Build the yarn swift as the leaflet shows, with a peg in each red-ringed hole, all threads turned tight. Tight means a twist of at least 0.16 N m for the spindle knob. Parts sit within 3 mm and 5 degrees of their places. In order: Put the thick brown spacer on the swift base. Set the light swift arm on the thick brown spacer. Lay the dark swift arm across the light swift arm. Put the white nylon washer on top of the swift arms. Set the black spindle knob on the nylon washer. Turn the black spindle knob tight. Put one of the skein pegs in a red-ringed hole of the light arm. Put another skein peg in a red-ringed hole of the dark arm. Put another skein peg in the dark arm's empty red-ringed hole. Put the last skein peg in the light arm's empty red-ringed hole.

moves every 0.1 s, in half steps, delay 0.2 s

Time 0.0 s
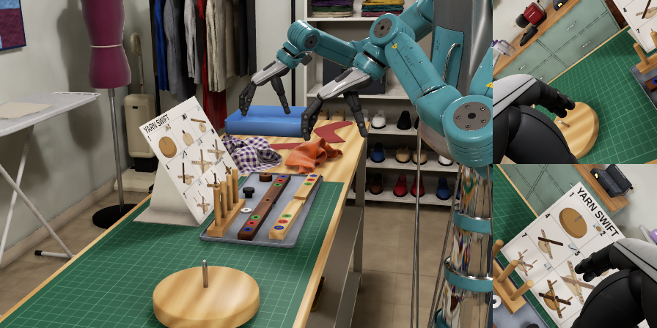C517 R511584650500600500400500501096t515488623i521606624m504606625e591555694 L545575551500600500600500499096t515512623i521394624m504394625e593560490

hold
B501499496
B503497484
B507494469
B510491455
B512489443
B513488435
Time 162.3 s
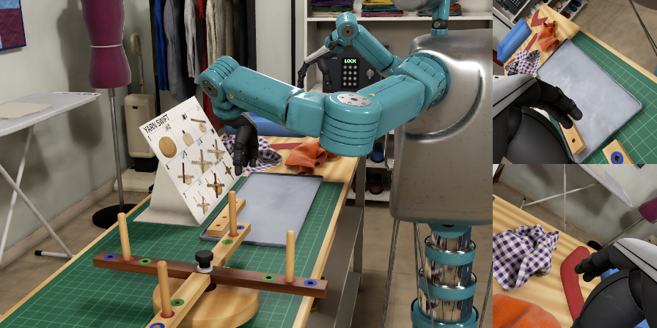C517 R554584738500600500422500563096t515488623i521606624m504606625e630580736 L499592560496600494472493404060t515491624i523416625m506416625e544556497

L515490505
hold
hold
hold
hold
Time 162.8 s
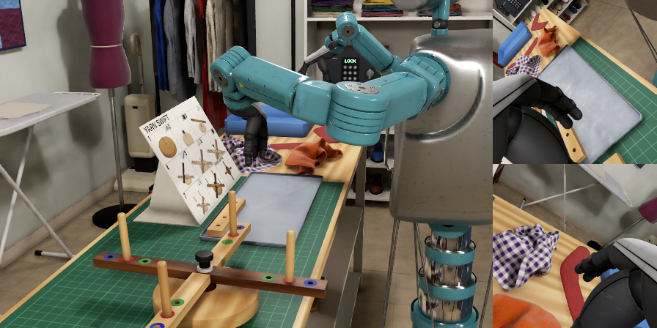C517 R554584738500600500422500563096t515488623i521606624m504606625e630580736 L502589561496600494472493404060t515491624i524416625m506416625e546552496

hold
hold
hold
hold
hold
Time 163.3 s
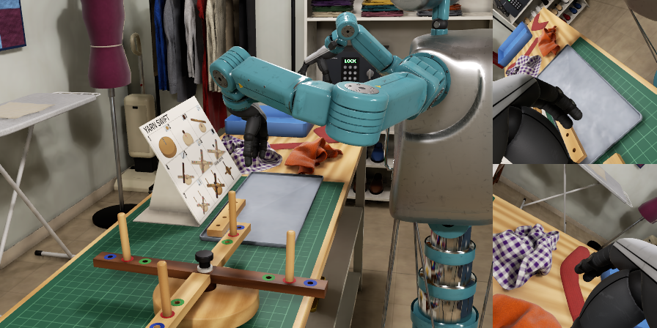C517 R554584738500600500422500563096t515488623i521606624m504606625e630580736 L502589561496600494472493404060t515491624i524416625m506416625e546552496

done
